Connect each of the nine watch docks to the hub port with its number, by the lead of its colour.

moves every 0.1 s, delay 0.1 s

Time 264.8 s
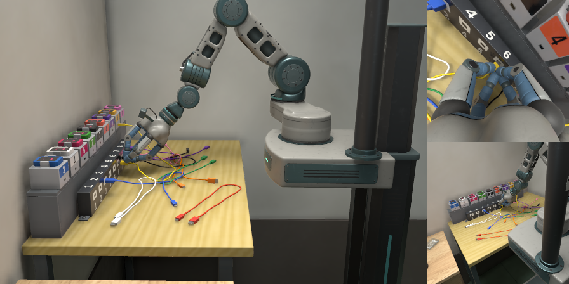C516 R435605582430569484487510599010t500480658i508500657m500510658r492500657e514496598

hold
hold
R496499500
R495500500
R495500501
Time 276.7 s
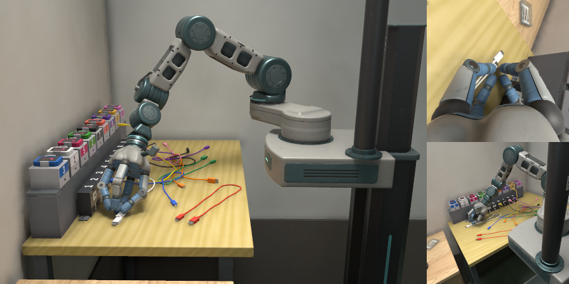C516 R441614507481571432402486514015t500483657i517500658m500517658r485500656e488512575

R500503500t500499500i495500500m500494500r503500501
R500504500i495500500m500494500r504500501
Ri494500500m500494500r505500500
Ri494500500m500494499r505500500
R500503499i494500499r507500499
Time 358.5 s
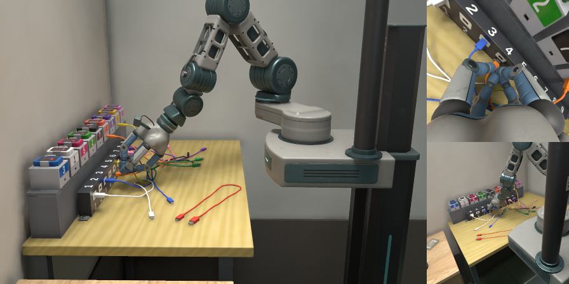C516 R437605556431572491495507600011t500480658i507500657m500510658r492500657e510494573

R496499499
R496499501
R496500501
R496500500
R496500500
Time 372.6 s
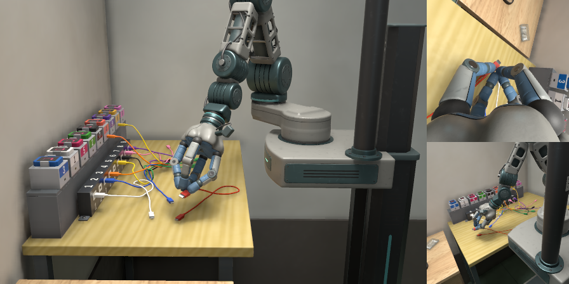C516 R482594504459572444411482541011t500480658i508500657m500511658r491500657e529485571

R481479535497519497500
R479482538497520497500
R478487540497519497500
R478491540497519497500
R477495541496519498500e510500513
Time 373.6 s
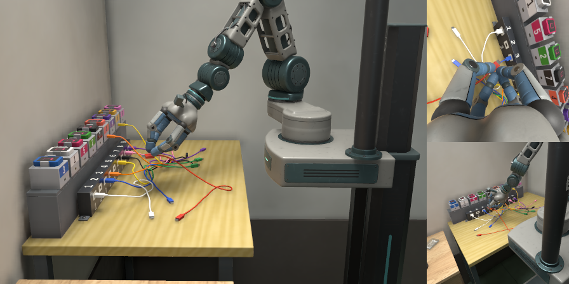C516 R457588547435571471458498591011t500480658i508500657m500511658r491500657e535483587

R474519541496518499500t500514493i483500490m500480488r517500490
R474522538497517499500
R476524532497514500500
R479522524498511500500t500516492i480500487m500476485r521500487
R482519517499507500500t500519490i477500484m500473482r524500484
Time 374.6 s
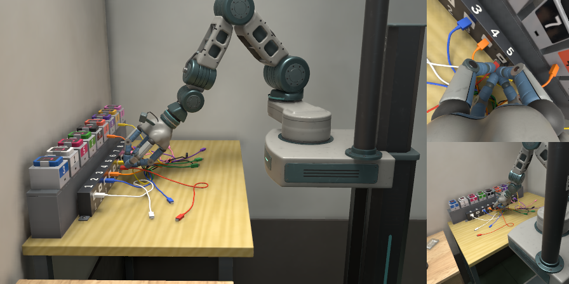C516 R438605569430570488488506599011t500480658i508500657m500511658r491500657e515495586

hold
hold
R497500499499501500500
R494500499498501499500
R494501499
R496500500
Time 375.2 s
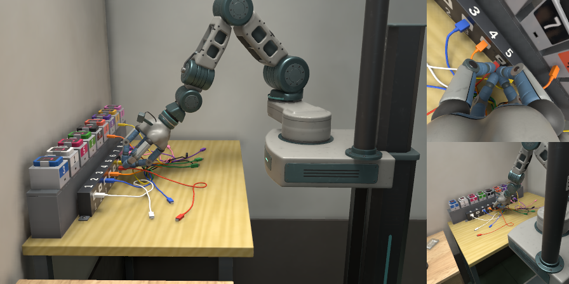C516 R436605569431571487489507599011t500480658i508500657m500511658r491500657e514495586

R497500500
R496499500
R496500500
R496500501
Rt500515492i482500488m500478486r519500488
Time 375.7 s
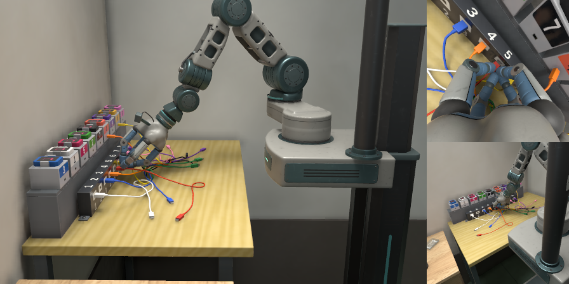C516 R435605569431571487489507599011t500480658i508500657m500511658r491500657e514496587

R497499500t500518491i479500486m500475484r522500486
Rt500520489i476500483m500472481r526500483
Rt500522488i473500481m500469478r528500480
R497500500t500525485i469500476m500465473r533500475
R497501501498498501500
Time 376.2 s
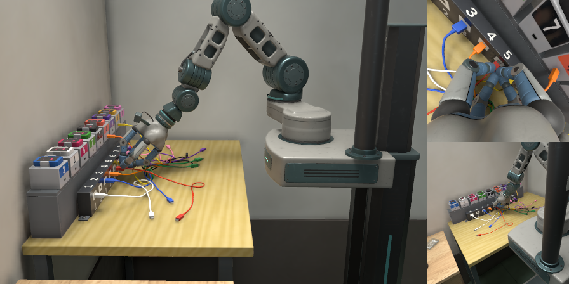C516 R435605569431571487489507599011t500480658i507500656m500510658r491500657e514496587

R496501502497495502500
R495500502497496502500
R494499501
R494499500
R494499500
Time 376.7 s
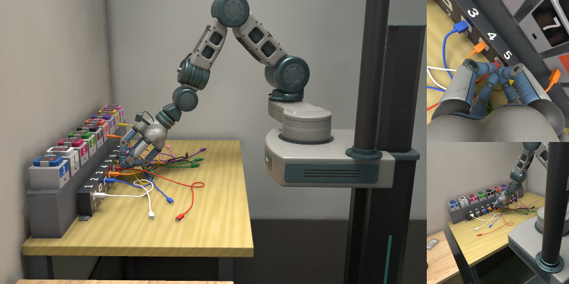C516 R435605569431570481484511598011t500480658i507500656m500510658r492500656e513496590

hold
hold
R493500500499501500500
R492500500498501500500
R491499500
R492499500
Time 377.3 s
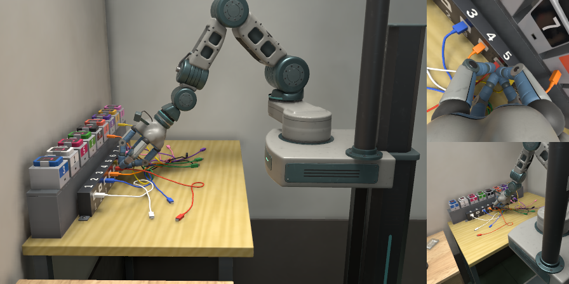C516 R434606569432571480484512598011t500480658i507500656m500510658r492500656e512497591

hold
hold
hold
hold
hold
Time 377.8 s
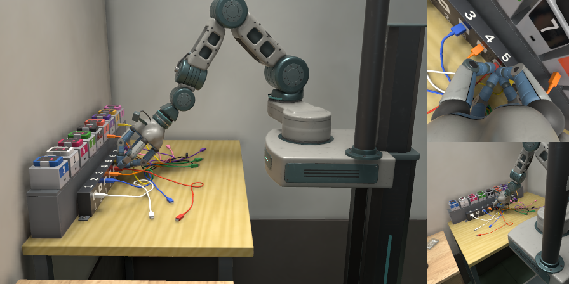C516 R433605569432570480484513598011t500480658i507500656m500510658r492500656e512497591

R496500501r531500476
R496500501500500500500
R494499501500498497500
R492498502500496494500
R493498501500497496500
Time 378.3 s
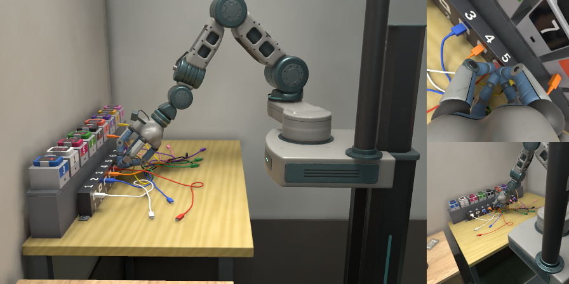C516 R432605569436574478482513597011t500480658i507500656m500510658r493500656e511496593

R494499501
hold
hold
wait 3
R499500500500500500500t500523487i473500480m500468477r527500480
R500500499t500513493i489500491m500484488r511500491
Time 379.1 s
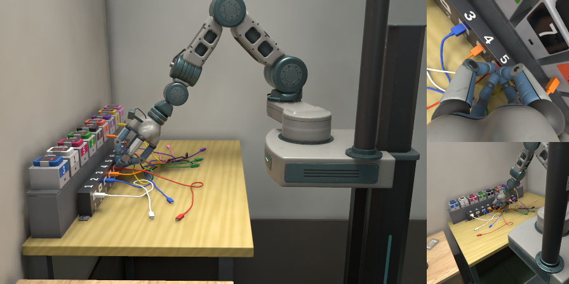C516 R431605569437574477481514597011t500480658i507500656m500511658r493500656e511496593

R501500499502499500500t500502498i508500499m500504497r492500499
R502500499504498501500t500498500i515500502m500511500r485500502
R504499498508495502500t500497500m500510500r484500503
R505499497512493503500i514500504r484500504
R503499496514493503500i512500504r493500502
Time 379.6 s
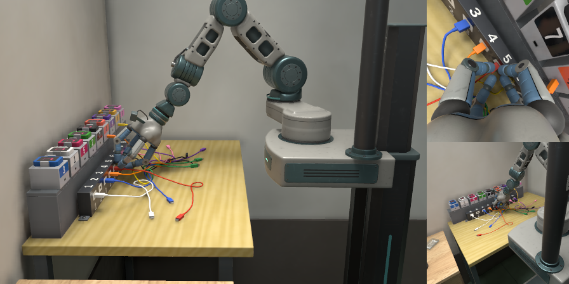C516 R433605569436575482475502597024t500478658i516500656m500521657r478500657e512495590

R503500495515492503500i511500503r499500500e506498486
R503500495515492503500i510500503r502500500
R503501495515493503500
R501502494514493503500t500501500r502500500
R500503495514492503500i504500501
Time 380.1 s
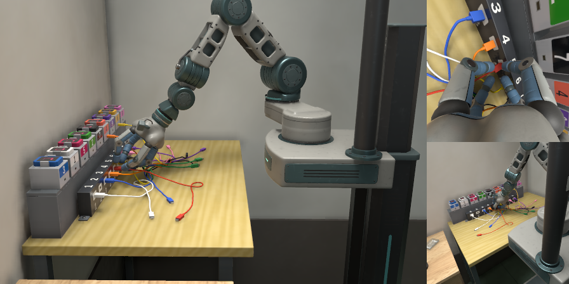C516 R435605566434574492463476590025t500477658i525500658m500522657r477500658e513495583

R500503496514492503500i503500501
R500502497514493503500
R499502497515493503500i501500500
R499502498514493503500i499500500
R499501498508496502500
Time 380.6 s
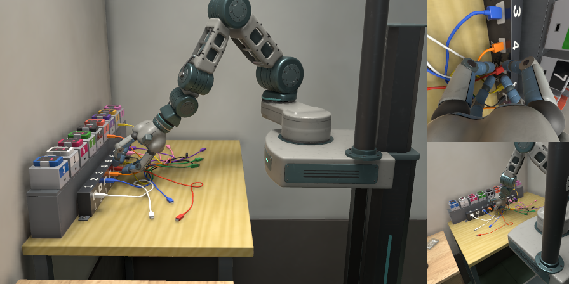C516 R434606565430572501454454576024t500478658i526500658m500522657r478500658e512497576

R500500500503499501500i497500499
Ri497500499
R500501500
Rt500505500i494500500m500496500r506500500
R501500501i495500500
R502500501500499500500t500505500i495500500m500496500
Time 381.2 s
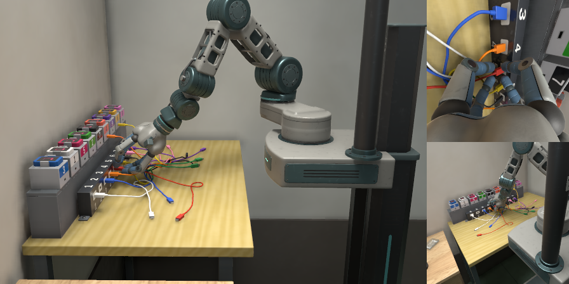C516 R434606565429571503453450572021t500481658i521500658m500521657r480500658e512498574

Rt500505500i495500500m500495500r505500500
Ri495500500m500495500
Rt500502499i498500499m500499499r502500499
Rt500507497i491500496m500492496r510500495
R498500500t500511494i486500492m500487493r516500491
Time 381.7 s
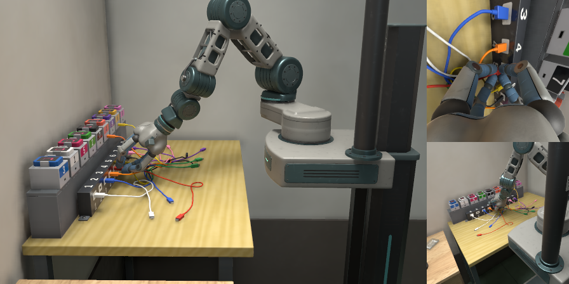C516 R435606565429571502452450572011t500485658i515500658m500515657r485500658e512497574

R496499500500499500500i488500494r515500492
R495499500m500492496r514500493
R494500501t500508496i492500496r513500494
R493500501
R492500500
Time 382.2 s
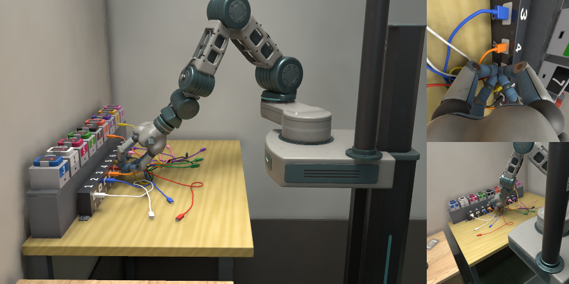C516 R434607565430571501451450571004t500487657i511500655m500510655r486500657e511497575

hold
hold
R497500500
R500500500i493500496m500494497r512500494
R501500499t500504498i497500498m500498499r507500496
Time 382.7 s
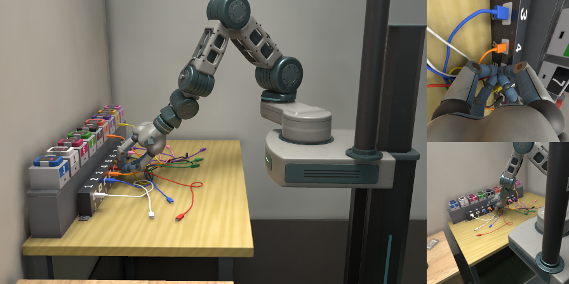C516 R434606565430571501451450571004t500487657i511500655m500510655r487500657e511497575

Rt500496500i506500501m500506502r498500499
Rt500491500i511500502m500511502r492500500
Rt500491500i511500502m500511502r491500500
Rt500493501r491500501
Rt500497501m500504501r496500501
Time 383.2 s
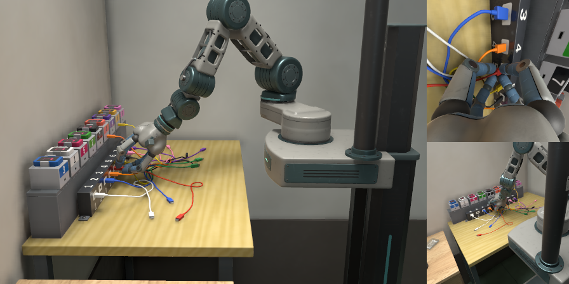C516 R434606565429571501451450571022t500479657i520500657m500520657r480500657e512497574

Rr499500500
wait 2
Rt500501500
hold
R501499500
R503497500
R506495500
R510491500
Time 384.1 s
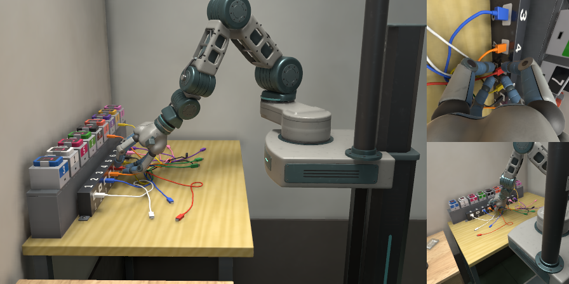C516 R435606565429571501451450571025t500478658i523500657m500522657r477500657e513496575

R514489500
R516488500
R516488499
R513490499
R509492500
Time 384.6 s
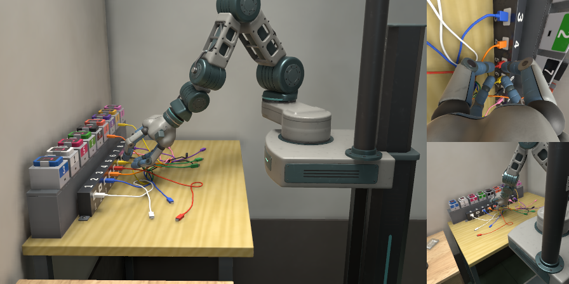C516 R443600565429570501451450571025t500478658i523500657m500522657r477500657e521491576

R505496500
hold
R500500500
hold
Rt500501500i499500500m500499500
R502498501500502500500r501500500
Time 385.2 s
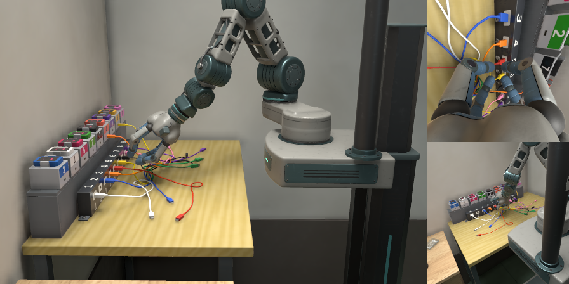C516 R445598565429571501451450571025t500478658i523500657m500522657r477500657e522490577

R505497502499506500500
R508496503499510499500
R510495506499514498500
R511494508498517498500
R512495511498519498500
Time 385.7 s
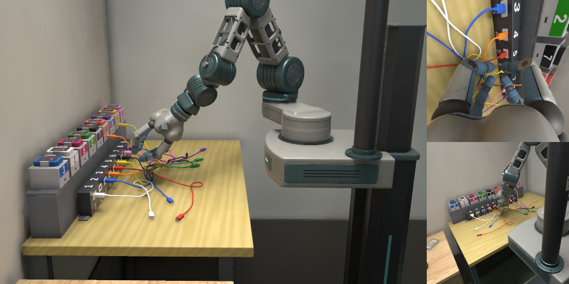C516 R449596568432572514466453581024t500479658i522500657m500522657r478500657e526489575

R512495512498519499500
R512495513498519499500
R512495514498520499500
R511496514498520498500
R511497513498520499500
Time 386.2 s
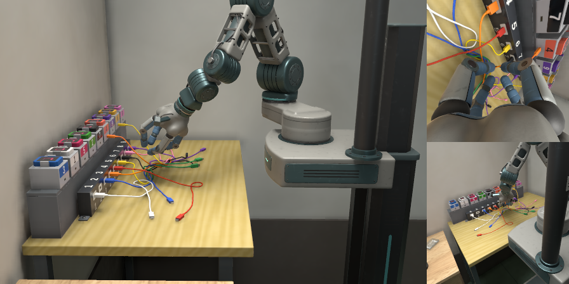C516 R456594575443575533495457590024t500479658i522500657m500522657r478500657e528489573

R511497514497520499500
R511497513497519499500e502503501
R511497514498519499500
R511498514498520500500
R510499514497520500500
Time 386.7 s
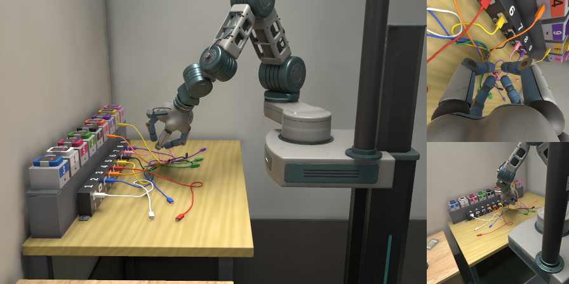C516 R462592583458577547527461588023t500479658i522500657m500522657r478500657e528490573

R510498514497519500500
R511498514497519500500
R510498512498520501500
R510499512498520501500
R509499512497519501500
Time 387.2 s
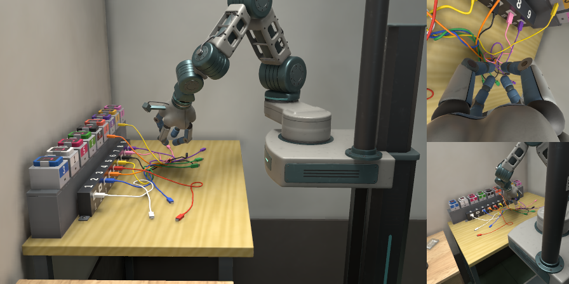C516 R468591590476580555558466574023t500479658i522500657m500522657r478500657e526490575

R510500512497519501500
R510500512498520501500
R509500511498520501500
R509500511498519501500
R509501511498519502500
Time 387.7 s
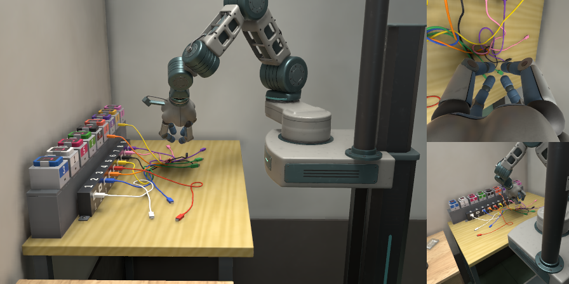C516 R473591597494582557581471551023t500479658i522500657m500522657r478500657e523491577

R508501510498520502500
R508501510498520502500
R508502510498519502500
R507502509498519502500
R507502508499519502500
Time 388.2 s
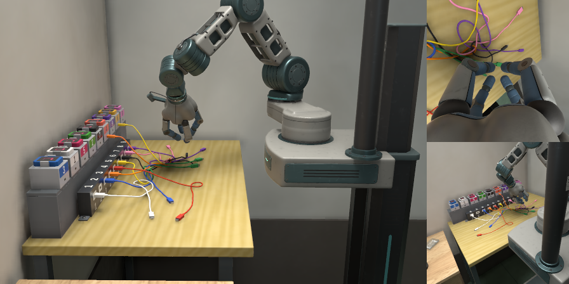C516 R478592602511584553595475520023t500479658i522500657m500522657r478500657e521493581

R506503508499520502500
R506504508499520503500
R505505507499519503500e498508508
R505506506499519503500e501516507
R504507505500519503500t500498500i502500500m500502500r498500500e503524504
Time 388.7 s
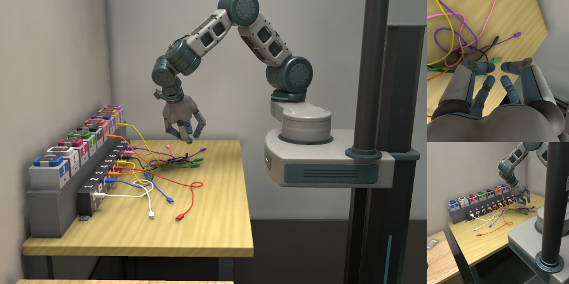C516 R481595605524586545597480485023t500479658i522500657m500522657r478500657e519497585

R503507505500518503500e503526503
R502508503500516502500t500498500e502528501
R501508501500514502500e500525500
R500508500500511501500e499520500
R499506499500507501500
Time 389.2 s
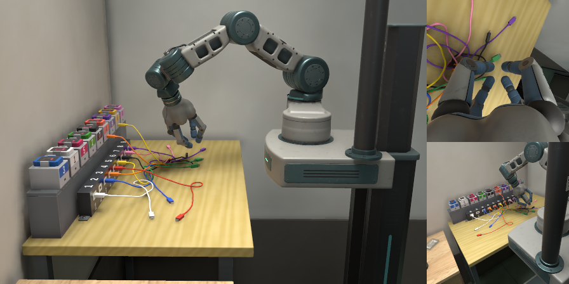C516 R482599606532587537590484459027t500477658i524500657m500523657r477500657e519510585

R499504500500504501500
R500502499
hold
R500500500
hold
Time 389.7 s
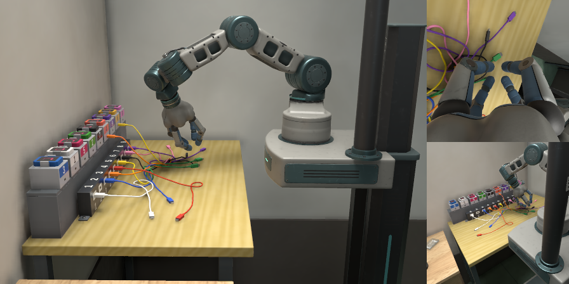C516 R482600606533588535588485456028t500477658i524500657m500523657r476500657e519512585

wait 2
R503502503501500498500
R506505506503500496500e493509497
R508511508506500493500e486515494
R510515509509499491500e478518491
R509517508510499490500e476521489
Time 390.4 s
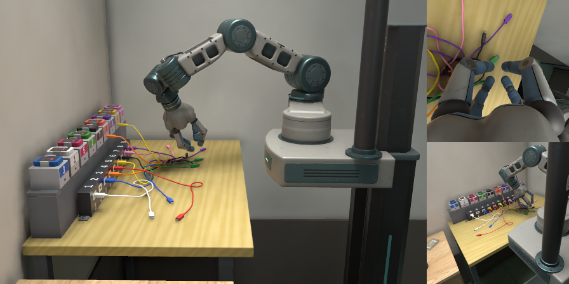C516 R485603609539583541587481455028t500477658i524500657m500523657r476500657e514517583

R507516506509499492500e479523489
R506515504507500494500e485518492
R505514503504500496500
R503512502502500498500
R501510500
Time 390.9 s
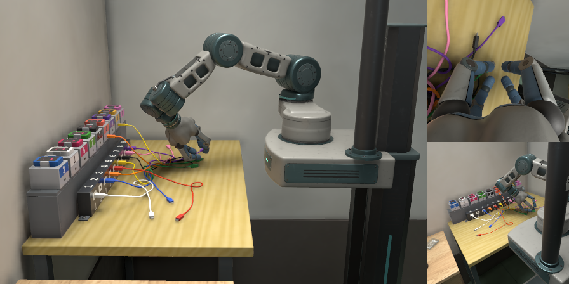C516 R488611612548572550585477453028t500477658i524500657m500523657r476500657e507525580

R500506500
R500504500
R500503500r498500501
hold
Rr497500501
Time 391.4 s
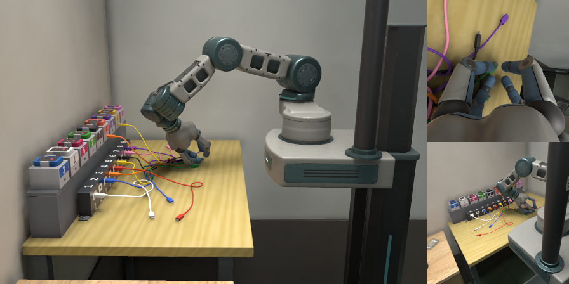C516 R488613612548572550585477453028t500477658i524500657m500523657r479500656e507527580

Rr496500502
Rr495500502
Rt500505500i495500500m500495500r502500502
Rr503500501
Rt500506500m500495500r503500501
Rt500506500i495500500m500495500r501500500
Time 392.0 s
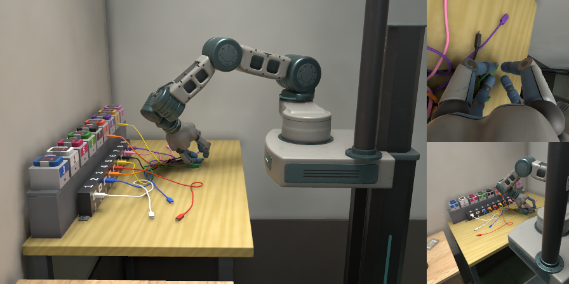C516 R489613612548572551585477453020t500481658i520500657m500520657r481500658e507527580

Rt500506500i495500500m500495500
Rt500500499i495500500m500495500r499500500
Ri495500500m500495500
Ri495500500m500495500
Ri495500500m500495500
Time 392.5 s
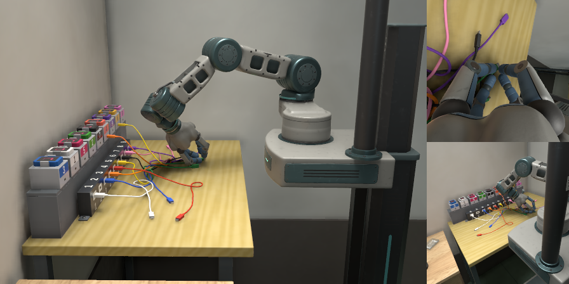C516 R489613612548572551585477453012t500482658i514500657m500513658r481500658e507527580

Ri495500500m500495500
Ri494500500m500494500
Ri497500499m500497499r502500500
Rt500509496i485500491m500485491r515500493
Rt500517490i473500480m500473480r527500484
